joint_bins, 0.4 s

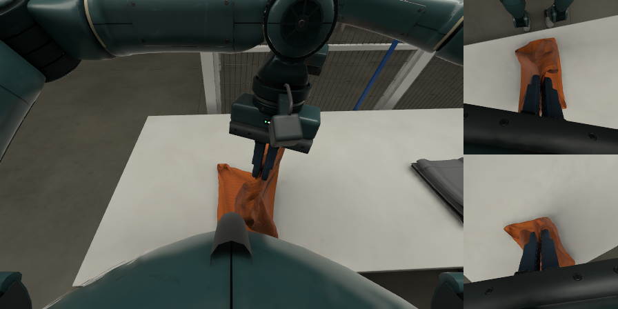R joints 105 29 -94 80 94 -92 -109, 558 -156 1173, 15 -5 -99, -36 -93 -1, 5. L joints 107 5 -86 102 116 -94 77, 295 -52 1173, -14 6 -99, 36 93 0, 5. Torso joints 496. Base. Head 0 48. Camera 108 0 1422, 67 0 -74, 0 -100 0

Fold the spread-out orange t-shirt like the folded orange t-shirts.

128 109 131 109 126 128 105 4 132 126 128 121 136 129 147 16 128 128 128 128 128 128
